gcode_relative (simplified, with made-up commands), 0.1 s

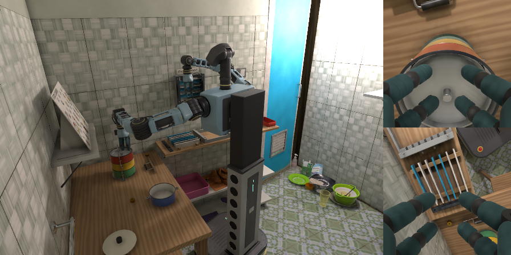R 404 -20 450, -1 0 -100, -80 60 1, 22, tips 19 -19 131, 19 19 131, -19 19 131, -19 -19 131. L 473 458 185, 0 -3 -100, -85 52 -1, 28, tips 19 22 131, 19 -23 131, -19 -16 129, -19 16 129. Base. Camera -806 987 817, 71 -60 -37, -66 -75 -5

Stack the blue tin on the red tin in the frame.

T2 G91 G1 X-15.3 Y-9.8 Z4.5 A0.1 B-0.1 C0.9 S29.1
T2 M100 (ring) 0.0 1.1 0.1
